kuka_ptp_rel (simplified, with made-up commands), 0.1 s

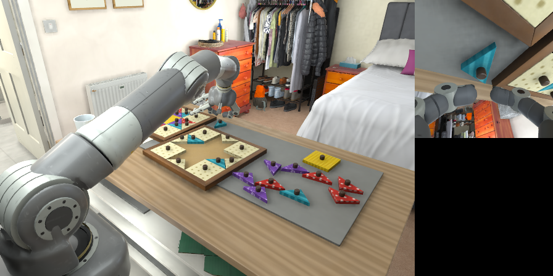R joints -2 66 34 44 -33 56 -114, 887 285 58, 36 37 -86, -50 85 16, 16, tips 0 -21 158, 30 123 159, 0 18 160, -30 125 157. Torso joints 799. Base. Camera -46 -461 533, 67 59 -44, 66 -75 -1

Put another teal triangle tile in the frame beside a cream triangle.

PTP_REL {A1 0.04, A2 0.38, A3 -0.01, A4 0.10, A5 0.06, A6 -0.50, A7 0.07}
GRIP(15.8)
